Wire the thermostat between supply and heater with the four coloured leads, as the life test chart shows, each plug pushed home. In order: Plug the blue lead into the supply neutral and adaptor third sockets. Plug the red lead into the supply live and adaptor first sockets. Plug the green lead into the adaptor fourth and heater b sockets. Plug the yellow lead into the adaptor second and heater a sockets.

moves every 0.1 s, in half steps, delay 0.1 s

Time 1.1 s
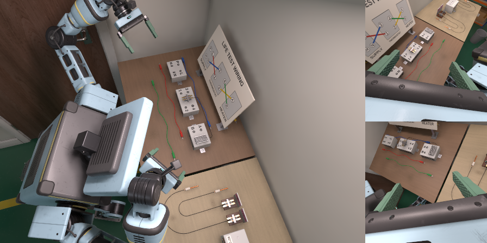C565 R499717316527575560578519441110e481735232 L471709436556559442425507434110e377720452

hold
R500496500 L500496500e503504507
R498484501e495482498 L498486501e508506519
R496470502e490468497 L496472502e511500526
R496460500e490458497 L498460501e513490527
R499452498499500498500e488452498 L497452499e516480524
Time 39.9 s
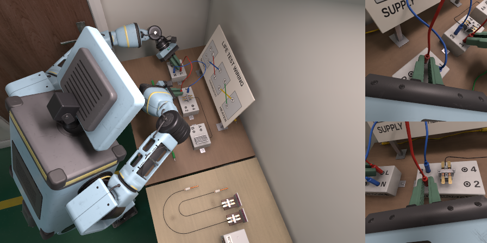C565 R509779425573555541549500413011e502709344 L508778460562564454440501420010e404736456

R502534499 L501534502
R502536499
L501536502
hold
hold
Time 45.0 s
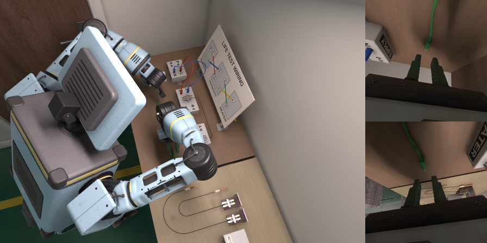C565 R503782344517582445595500531025e525703311 L472783444483582555404500471023e418705446

R498542505 L502540504
R499538503e499518513 L502536504
R498528501e499512509 L499528503
R500520500e500508506 L500520500
R500518500 L499518498
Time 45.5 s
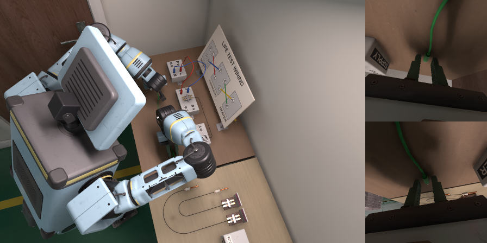C565 R502791345517582445595500530025e525709314 L472792445483582555404500471023e420711446

R500512500500500500475 L502512499500500500477
R500512500 L500510500
hold
hold
R503504501503500501500 L505500502497498497500
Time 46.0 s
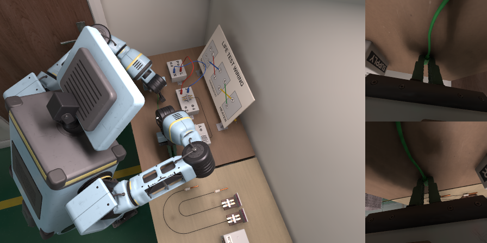C565 R502792345517582445596500530011e525710315 L471793445483581555404500471010e421712446

R503480501509502501500 L505476502495496493500
R504446500515504500500 L504444500494490485500
R502412499522506500500 L505412491490482476500
R504410500530508501500 L511410478485474469500e460454512
R513438505539510501500 L523438467480470463500e471468508
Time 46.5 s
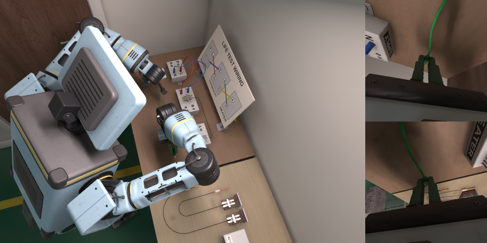C565 R503778345515589456596496526011e526702306 L473779444490587548409511460010e415706449

R520468507542510502500 L532470457479466459500e480490508
R521484509545510503500 L536486451478464457500e483506511
R521490509546510503500 L536490451479464454500
R520490507546512501500 L538490450479464454500
R520490507544512502500e502520409 L538492450477464455500
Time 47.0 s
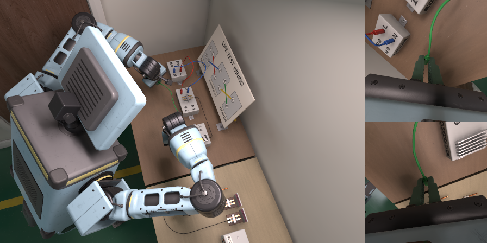C565 R508771347511599495599490513011e529699281 L482771431514594530437532429010e409703451

R523490508545510503500e494522412 L536492451477464455500
R523490508546510503500 L536492451479464454500
R521490509546512501500 L538490450479464454500
R521490509546512501500 L539488452479464454500
R522490506544510502500 L537490453477464455500
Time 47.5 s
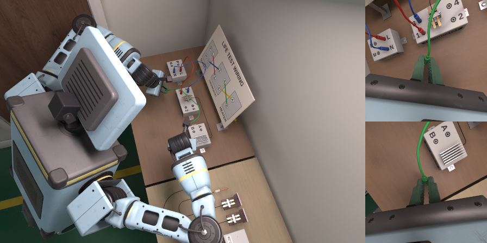C565 R514768350510592537599490498011e528707257 L493769417545587522480533408010e408707453

R522492506544510502500 L536492451477464455500
R521492509544512502500 L538492450479464454500
R522494512544512502500 L540496456480466456500e540536482
R524502521539510501500 L544504465482470462500e541538479
R519512527533508502500 L545512473485474467500e540544477
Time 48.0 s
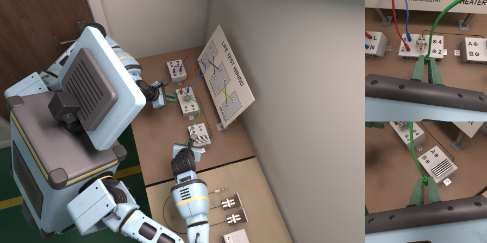C565 R520766353514570570599496484011e522719238 L503767404569568525522513403010e416716450

R518516527526506500500 L544516482487478473500
R514516523517504500500 L535516490491486482500
R507508512509502501500 L517508495496494491500
hold
hold
